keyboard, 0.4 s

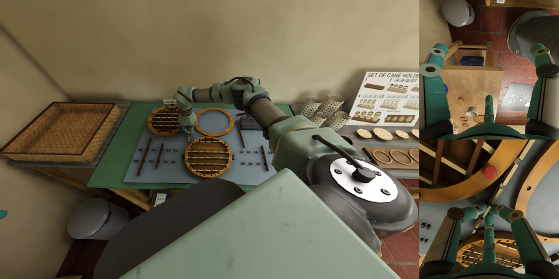R -112 614 520, 0 100 0, 100 0 -2, 4, tips 0 -13 147, 5 4 147, -9 6 146. L -514 328 9, 0 100 0, 86 0 51, 142, tips 0 82 147, 71 -41 147, -71 -41 147. Base. Head -30 53. Camera 645, 0 80 60, 100 0 0

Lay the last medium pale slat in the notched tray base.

R> d1 r5 x2 thumb 0 10 -6 index -11 -6 -8 middle 11 -7 -8
